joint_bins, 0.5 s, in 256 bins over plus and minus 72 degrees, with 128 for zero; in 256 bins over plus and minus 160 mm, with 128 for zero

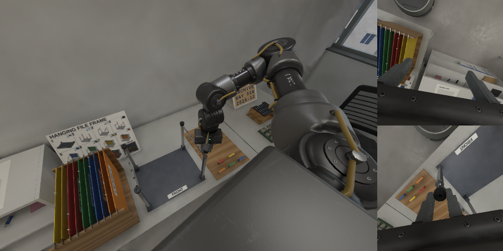R joints 98 55 -121 133 -69 -12 -159, 361 -346 305, -1 0 -100, 60 80 -1, 25. L joints -25 127 28 120 -70 28 142, 409 441 537, 0 0 -100, 0 100 0, 110. Torso joints 934. Base. Head -38 47. Camera 113 -50 872, 54 -42 -73, -62 -79 0

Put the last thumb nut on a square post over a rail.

127 128 128 127 129 127 128 0 128 128 128 128 128 128 128 255 128 128 128 128 128 128
